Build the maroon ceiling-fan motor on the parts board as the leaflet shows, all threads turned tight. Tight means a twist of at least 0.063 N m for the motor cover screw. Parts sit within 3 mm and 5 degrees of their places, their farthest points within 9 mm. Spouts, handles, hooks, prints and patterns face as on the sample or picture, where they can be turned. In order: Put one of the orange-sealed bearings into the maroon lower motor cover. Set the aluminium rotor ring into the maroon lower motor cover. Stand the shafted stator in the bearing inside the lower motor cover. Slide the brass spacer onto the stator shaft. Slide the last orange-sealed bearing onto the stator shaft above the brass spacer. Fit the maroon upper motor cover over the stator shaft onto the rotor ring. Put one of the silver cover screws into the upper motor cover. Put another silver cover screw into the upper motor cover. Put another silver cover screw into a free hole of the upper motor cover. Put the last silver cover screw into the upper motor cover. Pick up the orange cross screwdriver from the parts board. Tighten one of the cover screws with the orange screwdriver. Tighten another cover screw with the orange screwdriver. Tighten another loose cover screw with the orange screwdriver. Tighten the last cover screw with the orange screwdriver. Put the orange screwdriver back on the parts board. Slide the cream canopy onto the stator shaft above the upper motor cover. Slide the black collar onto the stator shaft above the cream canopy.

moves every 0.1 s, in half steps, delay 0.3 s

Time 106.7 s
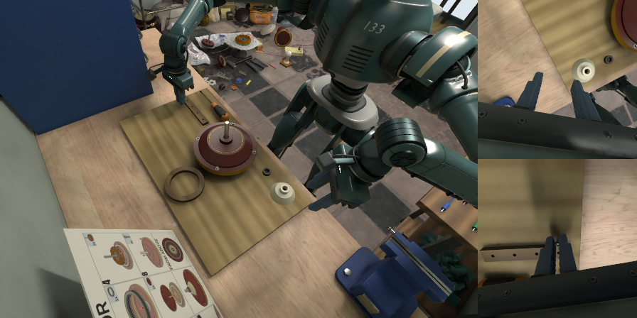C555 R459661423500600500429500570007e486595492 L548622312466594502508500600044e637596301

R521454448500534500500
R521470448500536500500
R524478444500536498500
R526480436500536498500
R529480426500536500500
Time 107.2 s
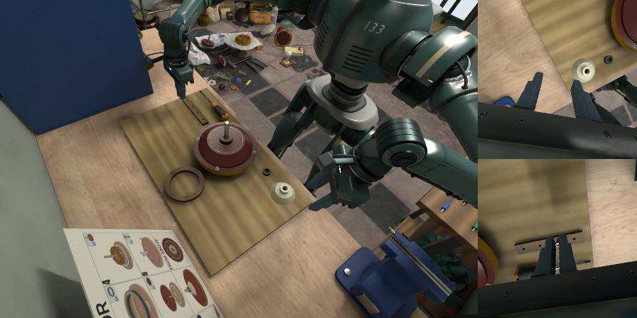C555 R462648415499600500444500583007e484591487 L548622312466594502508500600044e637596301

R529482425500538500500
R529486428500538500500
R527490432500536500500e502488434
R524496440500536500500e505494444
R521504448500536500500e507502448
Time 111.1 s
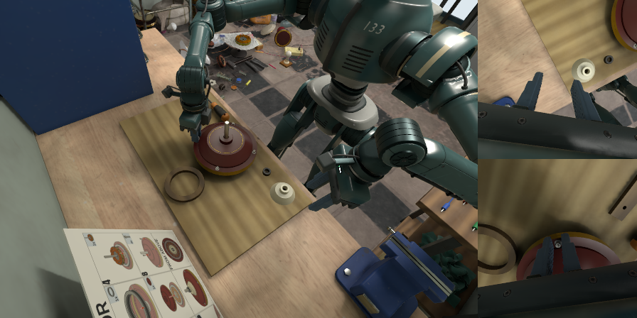C555 R478655376499600499524501597014e485596451 L548622312466594502508500600044e637596301

R510466545489428507500
R510480543489426507500
R511488547489426507500
R513490554489426507500
R514492558489426509500
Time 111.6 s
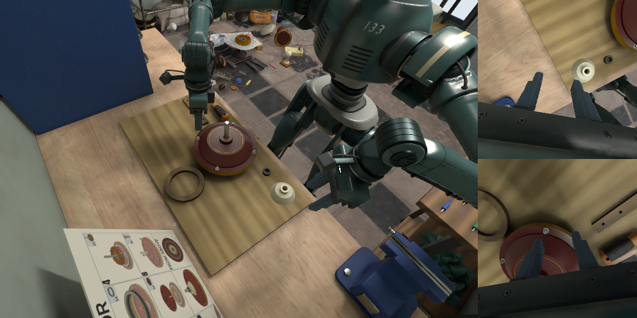C555 R479644383496600491480508598047e483591463 L548622312466594502508500600044e637596301

R518494562491426509500
R518496564491426507500
R516498562489426507500
R516504558489426507500e523494573
R515506552489426507500
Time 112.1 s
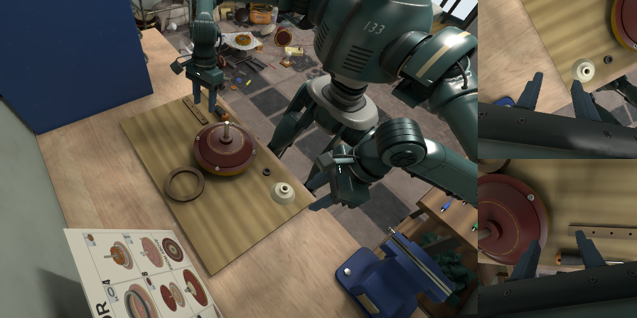C555 R483641398499598479420512559054e484591485 L548622312466594502508500600044e637596301

R513512548489426507500
R514520544489426509500
R512528537491430509500
R509536531491438507500
R504534518494452503500
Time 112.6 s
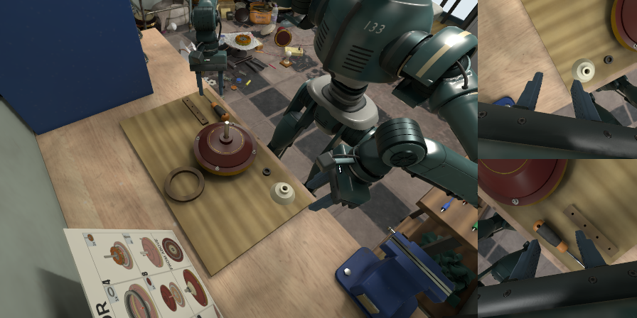C555 R487642414510595472401508492054e490591504 L548622312466594502508500600044e637596301

R501526508496468504500
R502516500498484502500
R500508500
R500504500
hold
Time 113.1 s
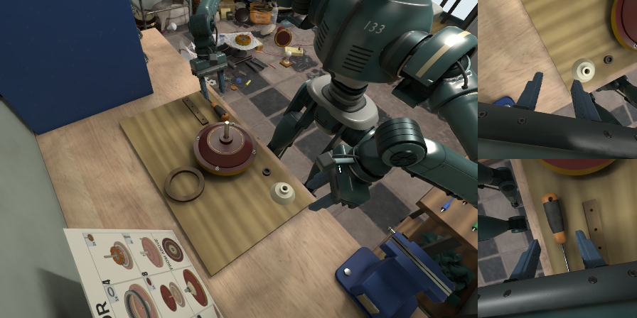C555 R490650421519594472418500443054e493593510 L548622312466594502508500600044e637596301

hold
R500514498
R500530498
R500534498
R500532500
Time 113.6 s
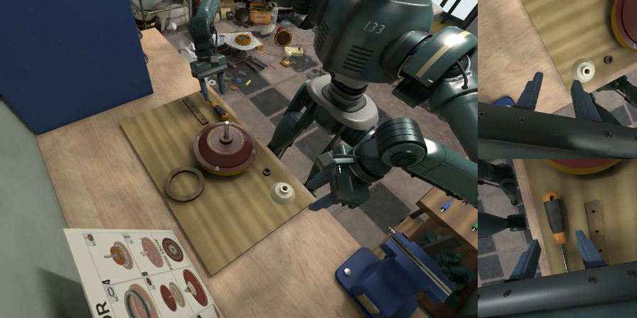C555 R490652421520594472419500442054e493593510 L548622312466594502508500600044e637596301

R498528500
R498524500
R500522500
R500520498
hold
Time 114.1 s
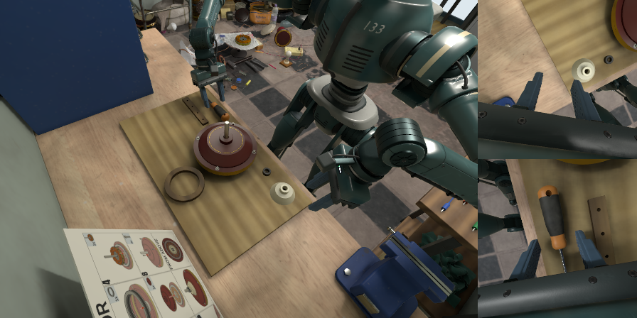C555 R490660421520594472419500442054e493596509 L548622312466594502508500600044e637596301

hold
R500500502500500500460
R500500502500500500460
R500500500500500500464
hold
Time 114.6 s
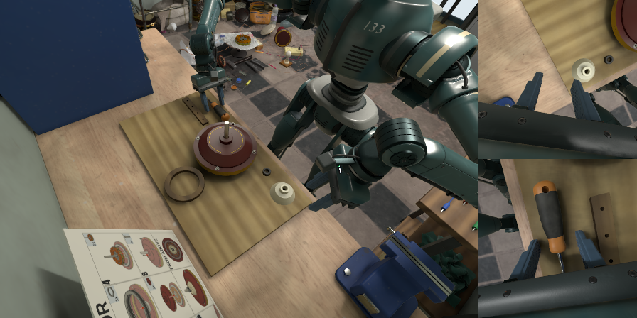C555 R490664420520594472419500442054e493597508 L548622312466594502508500600044e637596301

hold
hold
hold
hold
R500482500 L498478502502502502500
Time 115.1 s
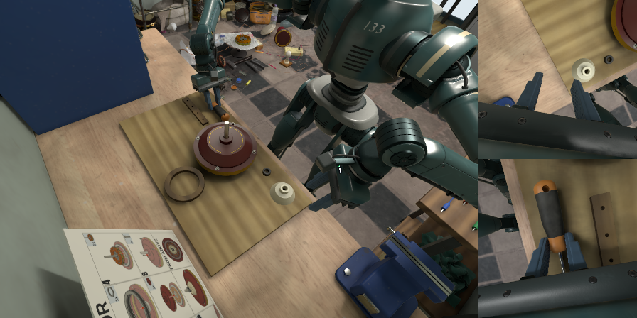C555 R490664421520594472419500442024e493597508 L548622312466594502508500600044e637596301

R502460498 L495454510503506506514
R505438488496498496500e496480500 L483440530505514515500
R509422473491494491500e491478491 L469438551508520519500
R514416457483490486500e488482481 L460448562510524523500
R519418446480488482500e486490477 L457458568510526525500
R522420438480486480500 L456464578510526525500
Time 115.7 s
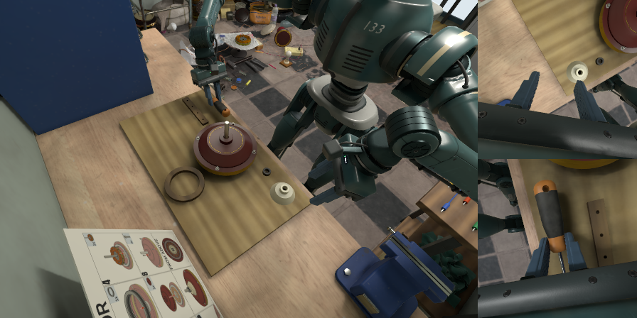C555 R490656419521593471419500442024e493595508 L547614315461592506513499599058e636595300

R523422434480488482500 L451464588512526525500
R521424432482490482500 L449464591512526525500
R523424432482488482500 L449464593512526525500
R523422432480488482500 L451466588512526525500
R521424434480488482500 L456468580510526525500
